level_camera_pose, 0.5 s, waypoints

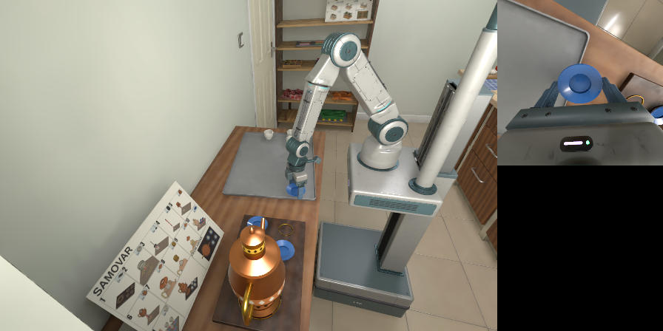R 144 751 784, 0 100 0, 25 0 -97, 81. Camera 827, -5 61 79, 100 8 0
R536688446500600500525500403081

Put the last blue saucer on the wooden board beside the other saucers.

R521686407500600500539500408071
